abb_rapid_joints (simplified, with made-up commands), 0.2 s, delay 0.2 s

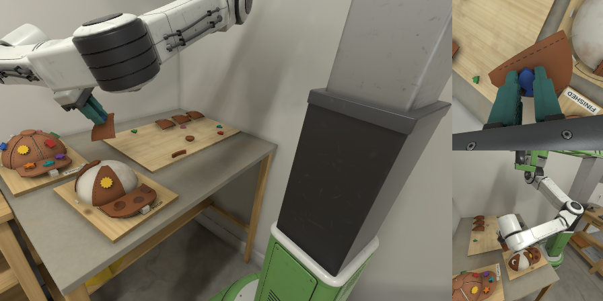R joints -124 72 101 98 -102 -87 -23, 508 311 1046, 13 -50 -86, -72 54 -43, 18. Torso joints 580. Base. Camera -221 407 1304, 68 -56 -47, -60 -80 8
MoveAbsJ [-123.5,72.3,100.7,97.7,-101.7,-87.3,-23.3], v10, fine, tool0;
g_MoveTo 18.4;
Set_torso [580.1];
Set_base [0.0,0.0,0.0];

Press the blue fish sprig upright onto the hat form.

MoveAbsJ [-128.9,70.5,100.1,81.4,-107.2,-96.8,13.0], v400, fine, tool0;
g_MoveTo 0.4;
Set_torso [578.9];
